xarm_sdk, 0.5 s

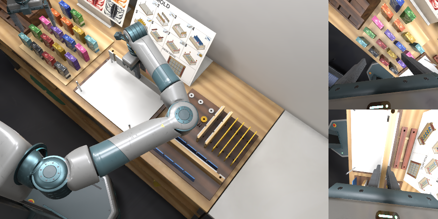R 615 -207 201, -1 -1 -100, 98 -21 -1, 22. L 599 307 223, 0 0 -100, 64 -76 0, 128. Camera 45 -619 1379, 36 19 -91, 47 -88 0
right.set_servo_cartesian([615.1, -207.5, 200.6, -179.6, 0.4, 77.9])
right.set_gripper_position(143)
left.set_servo_cartesian([599.4, 306.7, 222.8, -179.9, 0.3, 40.1])
left.set_gripper_position(850)

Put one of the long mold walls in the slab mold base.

right.set_servo_cartesian([656.5, -145.3, 177.9, -180.0, 0.1, 78.0])
right.set_gripper_position(0)
left.set_servo_cartesian([599.2, 307.6, 222.6, -179.9, 0.3, 40.1])
